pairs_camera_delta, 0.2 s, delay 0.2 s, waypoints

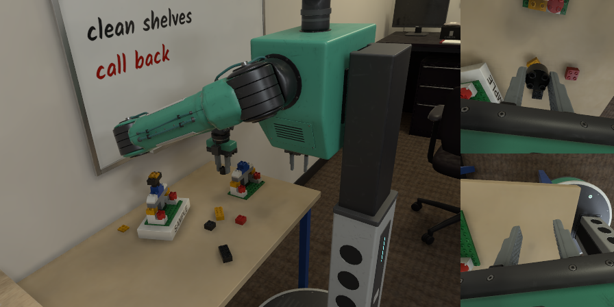R 284 59 1478, 7 91 42, 92 11 -38, 44. L -26 60 1377, 6 90 43, 83 19 -53, 30. Base. Camera 817, -6 -90 -43

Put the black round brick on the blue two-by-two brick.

R: position x=-1 y=+0 z=-1 | L: position x=+26 y=-24 z=+41 rotation rx=+0.3 ry=+1.7 rz=+0.9 grip=-30 | base forward=+0 left=+0 turn_left=+0.0
